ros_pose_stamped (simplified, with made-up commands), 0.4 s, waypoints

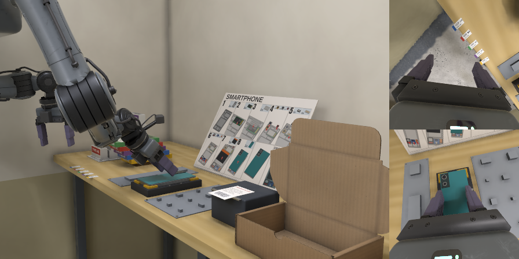R 476 -122 880, 71 -3 -70, -4 -100 0, 52. L 273 244 929, 12 3 -99, 59 -81 5, 94. Base. Camera -178 -1126 1180, 60 79 -15, 80 -60 0
right_pose: {position: {x: 0.4760, y: -0.1220, z: 0.8801}, orientation: {x: 0.923, y: -0.017, z: 0.384, w: 0.008}}
right_gripper: {position: 0.0525}
left_pose: {position: {x: 0.2731, y: 0.2437, z: 0.9286}, orientation: {x: 0.948, y: 0.311, z: 0.064, w: 0.004}}
left_gripper: {position: 0.0940}
base: {forward: 0.0000, left: 0.0000, turn_left: 0.000}

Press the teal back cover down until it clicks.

right_pose: {position: {x: 0.4757, y: -0.1218, z: 0.8851}, orientation: {x: 0.924, y: -0.017, z: 0.382, w: 0.005}}
left_pose: {position: {x: 0.2730, y: 0.2436, z: 0.9283}, orientation: {x: 0.949, y: 0.308, z: 0.067, w: 0.004}}
base: {forward: 0.0000, left: -0.0003, turn_left: 0.000}
